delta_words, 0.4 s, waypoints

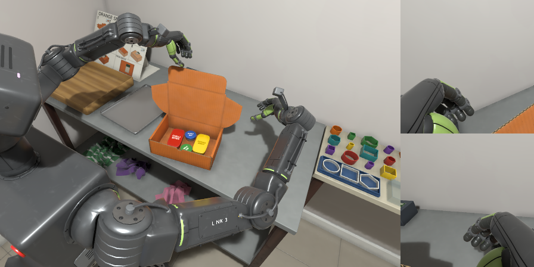R 252 542 676, -58 70 41, 52 -8 85, 60, tips 15 10 124, 21 84 125, 4 85 125, -13 85 122, -28 87 109. L -34 379 752, 46 88 11, -46 35 -82, 31, tips 15 -24 125, 21 -70 126, 4 -70 125, -13 -71 122, -27 -72 109. Base. Camera 1564, 4 70 71, 100 -6 0

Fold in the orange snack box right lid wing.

R left 5 down 3 away 18 tipaway 1 ccw 7 close 1t500500500i500500500m500500500r500500500l500499500 L right 5 down 13 near 5 ccw 3 close 8t500496499i500502499m500500500r500503500l500502500 B500500500
